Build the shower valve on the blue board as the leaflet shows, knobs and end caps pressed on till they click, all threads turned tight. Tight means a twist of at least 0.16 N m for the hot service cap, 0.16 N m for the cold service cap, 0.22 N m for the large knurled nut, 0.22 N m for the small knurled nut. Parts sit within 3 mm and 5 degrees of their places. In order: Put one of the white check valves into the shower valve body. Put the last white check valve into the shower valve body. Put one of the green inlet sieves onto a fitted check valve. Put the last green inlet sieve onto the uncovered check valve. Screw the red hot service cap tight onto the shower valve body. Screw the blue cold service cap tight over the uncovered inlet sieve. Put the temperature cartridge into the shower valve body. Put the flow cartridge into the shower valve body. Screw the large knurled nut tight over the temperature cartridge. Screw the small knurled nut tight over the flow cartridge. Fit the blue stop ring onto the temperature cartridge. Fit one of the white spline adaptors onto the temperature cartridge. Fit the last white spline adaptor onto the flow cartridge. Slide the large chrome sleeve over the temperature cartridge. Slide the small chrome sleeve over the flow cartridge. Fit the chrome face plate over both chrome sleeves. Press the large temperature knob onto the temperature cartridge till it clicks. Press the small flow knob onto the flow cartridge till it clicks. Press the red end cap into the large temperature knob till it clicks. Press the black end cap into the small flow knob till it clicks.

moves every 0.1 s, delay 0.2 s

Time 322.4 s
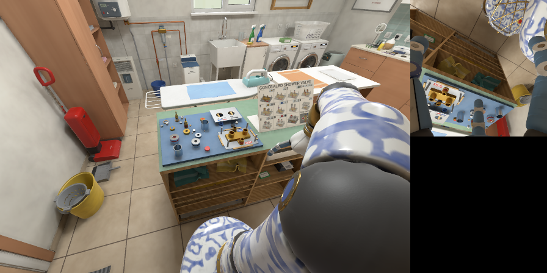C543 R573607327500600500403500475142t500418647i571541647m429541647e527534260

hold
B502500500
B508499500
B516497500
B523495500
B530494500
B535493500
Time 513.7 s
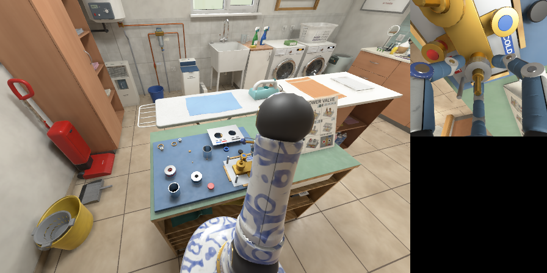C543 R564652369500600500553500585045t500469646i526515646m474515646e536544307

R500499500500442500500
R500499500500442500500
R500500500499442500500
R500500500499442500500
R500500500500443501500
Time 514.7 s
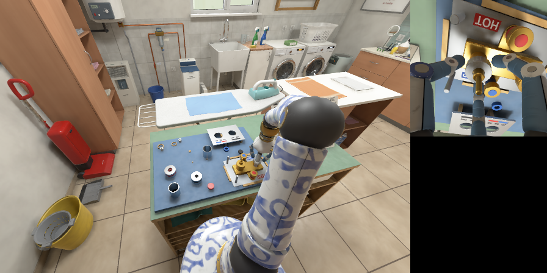C543 R564652369500600500403500477045t500469646i526515646m474515646e547544303

R500500500500467500500t500504500i496498500m504498500
R500500500500490500500t500504500i496498500m504498500
Rt500503499i496497498m504498498
Rt500508497i489492495m511494495
R500500500500504500500t500514494i482488491m518490491
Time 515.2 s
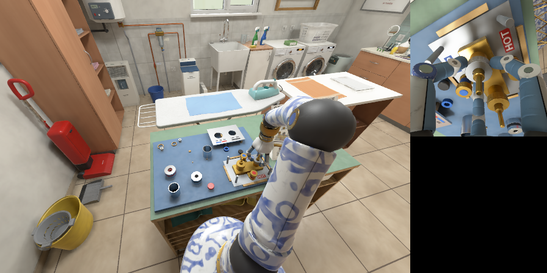C543 R564652369500600500435500424037t500474647i523514647m477513647e549544302

R501499500500521500500t500513495i483489492m517491492
R501499500500540500500i483490491
R500499500500548500500t500514494i482489490m517490491
R500499500500549500500t500516493i479487489m520488490
R500499500500549500500t500518492i477486487m522487488
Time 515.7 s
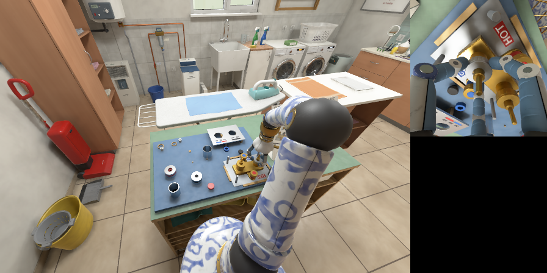C543 R564652369500600500414500449034t500475646i522513646m479513646e548544303

R500499500500550499500t500518491i476485486m523486487
R500499500500550499500
R500499500500549500500
R500499500500549500500
R500499500500549500500
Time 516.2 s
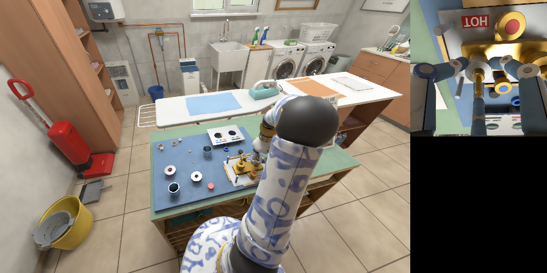C543 R564652369500600500409500541033t500475646i521513646m479512646e543544304

R500499499500550500500
R500499499500549500500
R500499500500549500500
R500499500500549499500
R499499500500549499500
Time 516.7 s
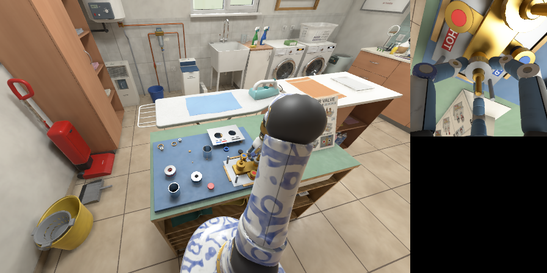C543 R564652369500600500481500598033t500475645i522512646m479512646e539544306

R499499500500550500500
R499499500500549500500
R499499500500547500500
R499499500500535500500
R499498500500520500500
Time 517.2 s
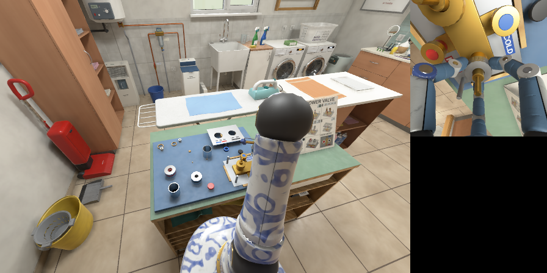C543 R564652369500600500569500572033t500475645i521512646m479512646e535544308

R499498500500515500500
R499499500500514500500
R499499501500514500500
R499498501500514500500t500518492i475487486m521485487
R499498501500514500500
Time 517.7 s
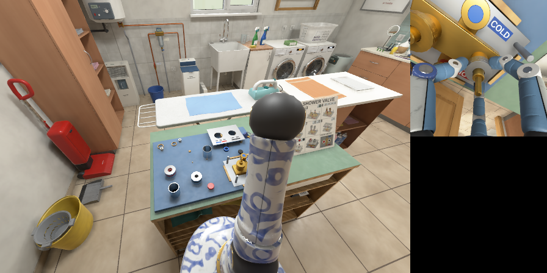C543 R564652369500600500594500534033t500475645i522512646m480513646e532544309

R499499501500514500500
R499499501500510500500
R499498501500506500500
R500498501500505500500i474489486m520482487
R499499500500505500500
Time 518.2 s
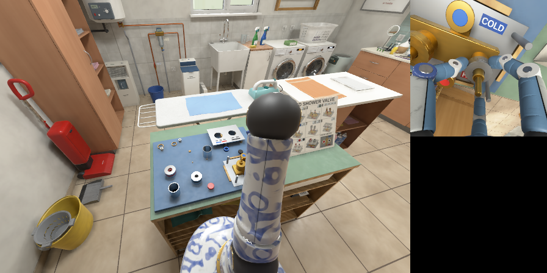C543 R564652369500600500600500509033t500475645i522511646m481514646e531545309

R499499500500505500500
R499498500500505500500i474491486m519480487
R499498500500505500500
R499499500500505500500
R499499500500505500500i473492486m518479487
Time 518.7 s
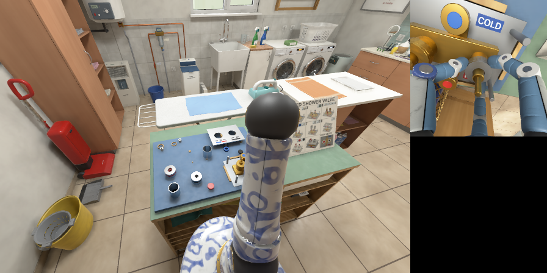C543 R564652369500600500600500500033t500475645i522510646m481515646e530545309

R500499500500498500500
hold
hold
hold
Ri473493486m518478486
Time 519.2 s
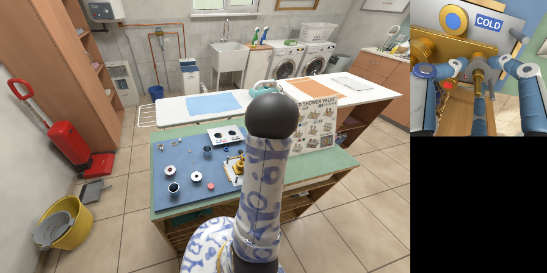C543 R564652369499600500600501498033t500475645i522511646m480514646e530545309

R499499499500505500500
R499499499500512500500
R499499499500512500500
R499499499500507500500
hold
hold
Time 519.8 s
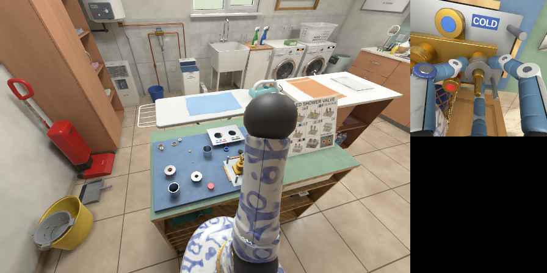C543 R564652369499600500599501487033t500475645i522511646m480514646e530545310

R499499500500498500500t500514494i480492491m516485490
R499499500500496500500t500505499i492498498m505494498
R500499499500497500500t500499500i501500500m499500500
Rt500499500i501501500m499500500
Rt500498500i501501500m498500500
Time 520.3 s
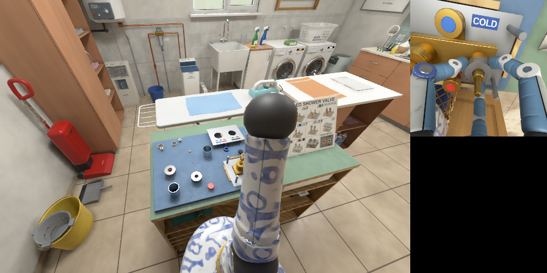C543 R564652369499600500599501489034t500475646i522511646m480514646e530545310

R500498500t500501499i498500499m501499499
R500487500t500498499i501501499m498501499
R498474501t500497500i502502499m498501500
R491464507500501500500m497502500
R483463514i503503501m496501501
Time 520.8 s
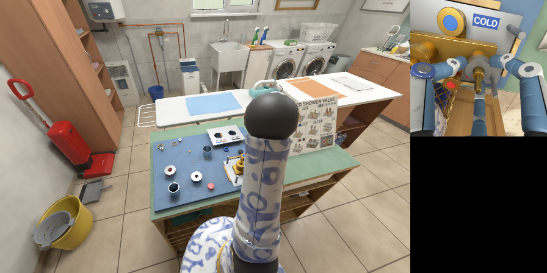C543 R564650368499600500599501490038t500473645i524512646m478515646e530544308

R473485523499501500500t500498501
R465509529499502500500
R463523532m498500500
R463527530501501500500
R464529529i500501500
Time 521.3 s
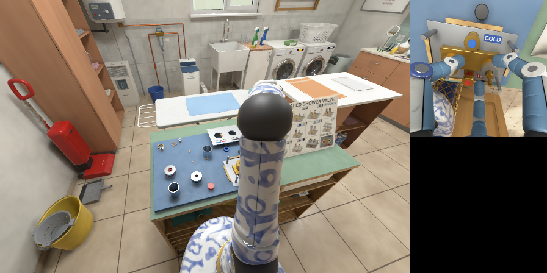C543 R552640378500600499599500487047t500469646i527515646m474516646e526544309

R466527528501501500500
R471523524
R479517518
R489509509501500500500
hold
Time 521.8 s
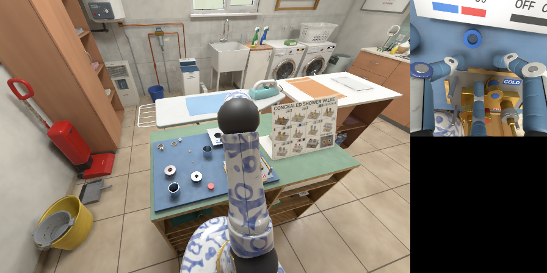C543 R534654393500600499599500486048t500468647i527516646m472517646e518555322

R500500500
hold
R500501500
R501506500
R501512500
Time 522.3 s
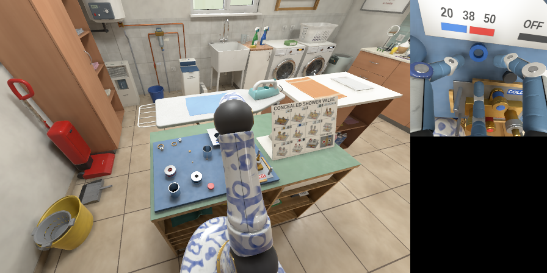C543 R531657396500600500599500486048t500468647i527516646m472517646e516557325

R500514500
R500513500
R500510500
R500506500
hold
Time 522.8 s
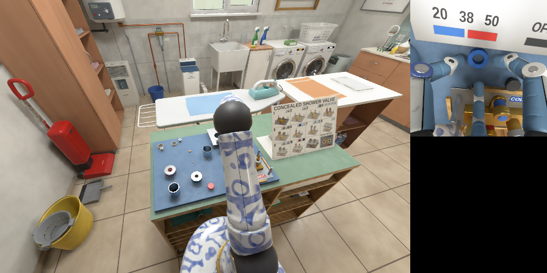C543 R531662396500600500599500486048t500468647i527516646m472517646e516559327

hold
Rt500503500i498499500m502499500
Rt500505500i496498500m507496500
Rt500505500m508495500
Rt500505500i496498500m504497500
Rt500505500i496497500m503498500
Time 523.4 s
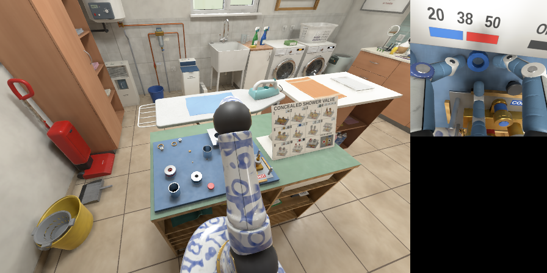C543 R531664396500600500599500486044t500471647i526515646m474516646e516559327

Ri496497500
Rt500502499i497498499m503498499
Rt500504498i495496497m505497498
hold
Rt500506499i495495498m505497499
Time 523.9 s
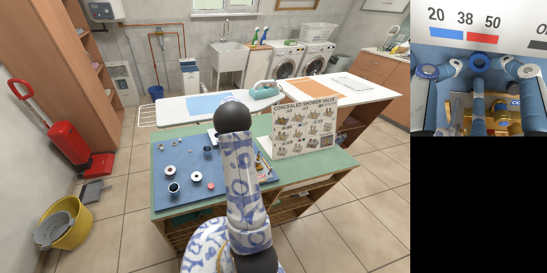C543 R531664396500600500599500486034t500475647i523514647m480512646e516559327

Rt500505498
hold
hold
R500492500500502500500
R499485499500505500500t500503499i496494498m499501500
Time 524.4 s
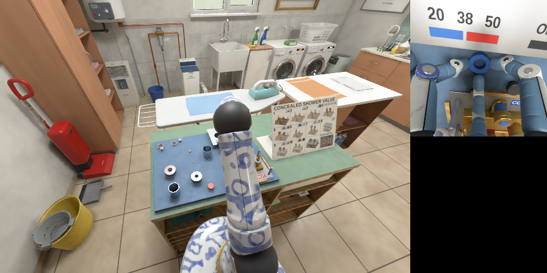C543 R531664396500600500599500486028t500476646i522514646m486508645e516559327

R495485495500513500500i497495498m498501500
R490491492500522500500
R486500490499527500500
R486507489499528500500
R492512493500520500500
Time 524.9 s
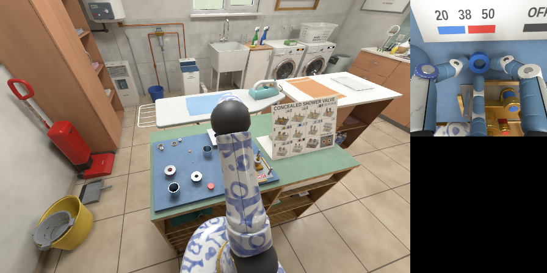C543 R529659394500600500594500466029t500476646i522514646m485509645e514557324

R497513498500511500500
R499509499t500504499i496494498m501500500
R500504500500501500500t500503499i497496499
R500501500t500501500i499499500m501500500
Rt500499500i500501500m499500500
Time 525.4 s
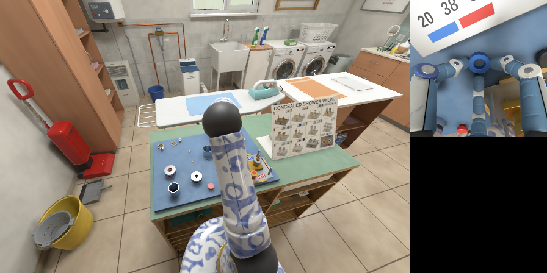C543 R525664391500600499579500438029t500476646i522514646m484509645e509558324

R500500500i501501500m498501500
Rt500498500i502501500m497501500
Rt500497500i503501500m497502500
Rt500494500i505502500m493504501
Ri505501500m491505501
Ri504501500m492505501
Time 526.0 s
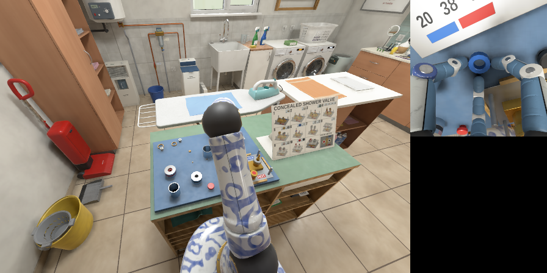C543 R525664391500600500578500438035t500473647i524516646m482510645e509558324

hold
Rt500499500m497502501
Ri501500500
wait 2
R500492500500496500500
R500484501500491500500t500502500i498498500m501499500
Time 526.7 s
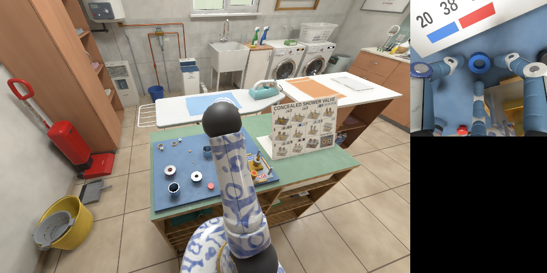C543 R525664391500600500578500438049t500468647i529517646m473516647e509558324

R502479503500481500500t500503499i497498499m503498499
R503479506500472500500t500505498i494497498m506496498
R503493506500471500500t500501500i499500500m501499500
R501508504500476500500t500499501m498501501
R500509502500486500500i502501501m497502501
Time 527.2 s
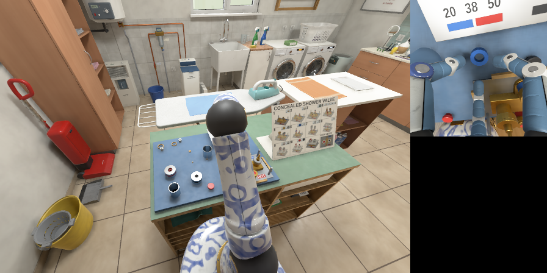C543 R525656392500600500593500462043t500471646i526515646m475514646e512555322

hold
R500501500
hold
hold
R500504500
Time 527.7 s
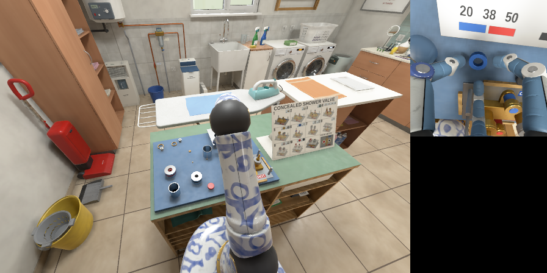C543 R526659394500600500599500485045t500470647i526516646m474515646e514556323

R500509500
R500511500
R500510500
R500508500
R500505500
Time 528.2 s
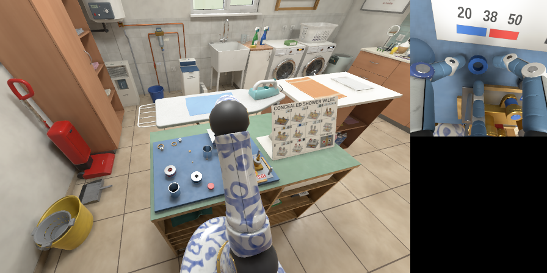C543 R526662394500600500599500485045t500470647i526516646m473515646e514558325

hold
hold
Rt500503500i499499500m502499500
Rt500508500i494496500m507496500
Rt500512500i491494500m510494500
Rt500511500i490494500m510494500
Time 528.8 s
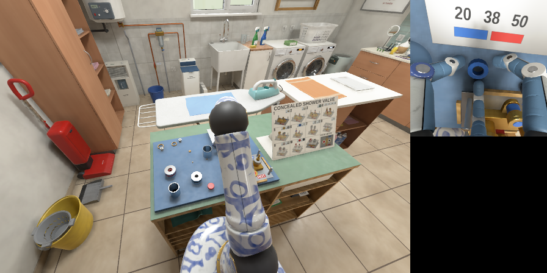C543 R525664394500600500599500485045t500470647i526515646m474515646e514558325

Rt500506500i496498500m504497500
Rt500503499m502499499
Rt500506497i494497497m506496497
hold
hold
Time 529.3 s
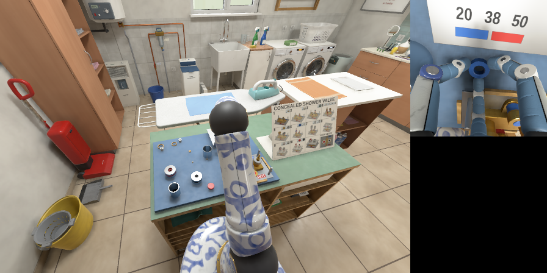C543 R525664394500600500599500485029t500478648i520512647m481511647e514558325

Rt500505498m506497497
hold
hold
R501491499500498500500
R503481496500495500500
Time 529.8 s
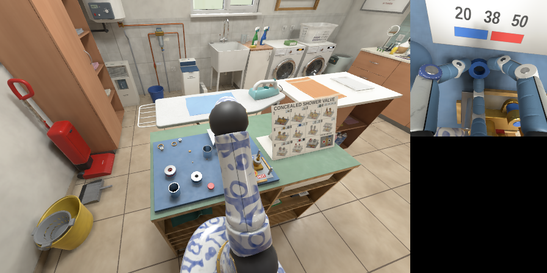C543 R525664394500600500599500485028t500479647i520511647m481511647e514558325

R507474487500487500500
R512471478500478500500
R515469472500474500500
R516469470500473500500
R517470469499472500500
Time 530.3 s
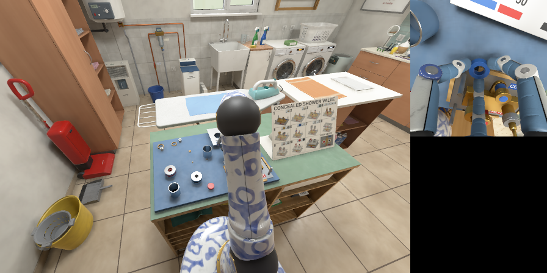C543 R529652387500600501600500510028t500479647i520511647m481511646e517551318

R517471468499473500500
R517473467499473500500
R517477468499474499500
R514490476498479499500
R509502485498485500500
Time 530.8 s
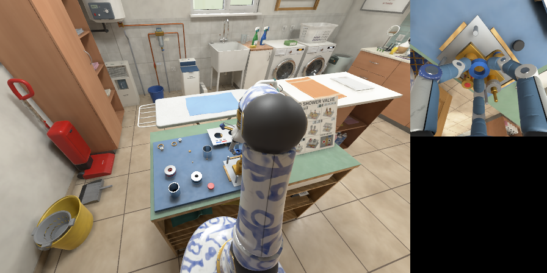C543 R539636369500600502581499558028t500479647i520511647m481511646e525539298

R504504493499493500500
hold
hold
hold
R500504500i494497497m505496498
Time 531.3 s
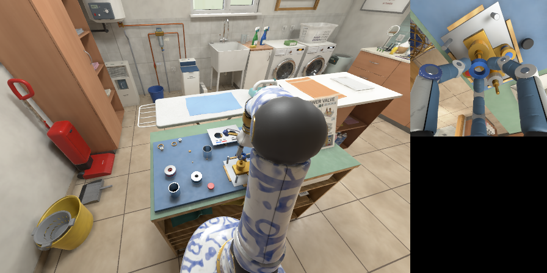C543 R542636363500600500569500572028t500479647i520511647m481511646e527537291

R500507499
R500509499
R500509500
R500511500
R500512500500499500500
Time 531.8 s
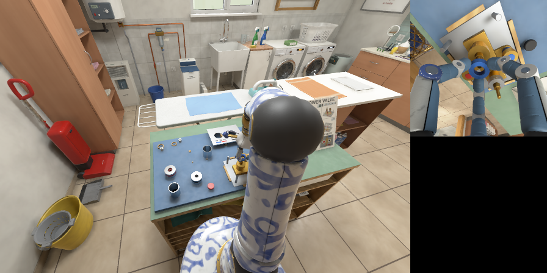C543 R542639363500600500569500572028t500479647i519511646m481511647e527537292

R500510500
R500508500
hold
R500501500
hold
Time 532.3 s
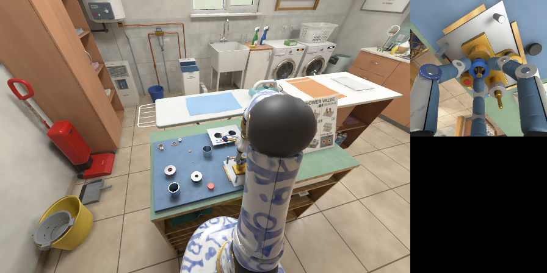C543 R542644363500600500569500573028t500479647i519511646m481511647e527538295

hold
R500501500
R500503499
R500505499
R500505500
R500505501
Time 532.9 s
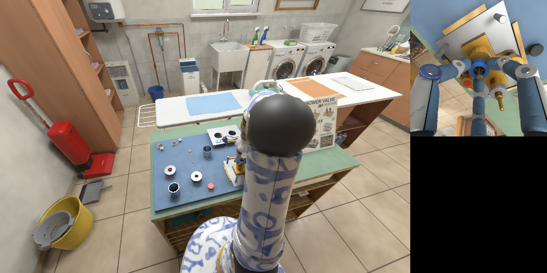C543 R542645363500600500569500573028t500479647i519511646m481511647e527538296

R500505500
R500504500t500502499i497499499m503498499
Rt500501500i499500500m501500500
Rt500499500i501500500m499500500
Rt500498500i501501500m498501500
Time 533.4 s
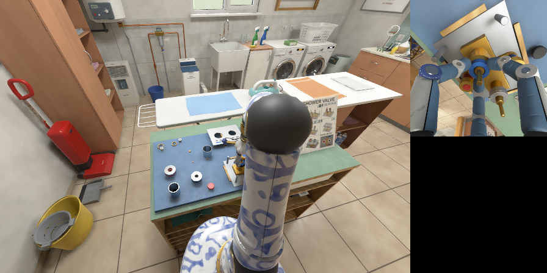C543 R542648363500600500569500573028t500479647i520511646m481511647e527539297

Rt500498500i502501500m498501500
Rt500497500i503501500m498501500
Rt500494500i504502500m496502500
hold
Rt500497499
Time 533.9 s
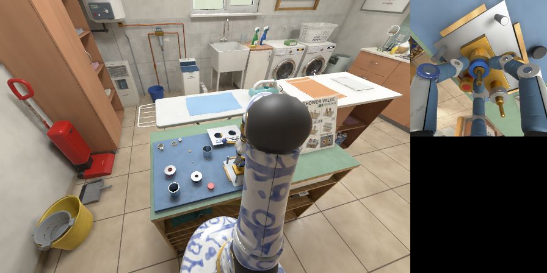C543 R542648363500600500569500573035t500475647i522513646m478513647e527539297

hold
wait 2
R500486500
R498473501
R488467507500496500500
R476471516500490500500t500502500i498499500m503498499
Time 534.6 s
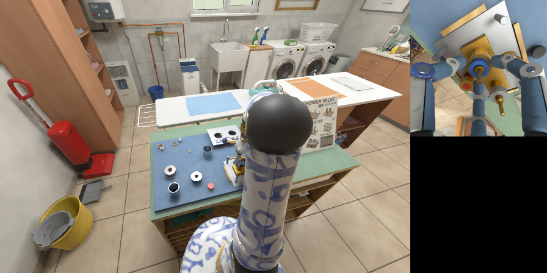C543 R542646363500600500569500573041t500471646i525514646m475514647e527538296

R465486524500487500500t500504500i496498500m505498499
R458502528501487501500t500504500m504498500
R455511530501488501500t500501500i499499500m502499500
R455513529501488500500t500504499i495497498m505497498
R455514529501487500500t500501500i499500500m501499500
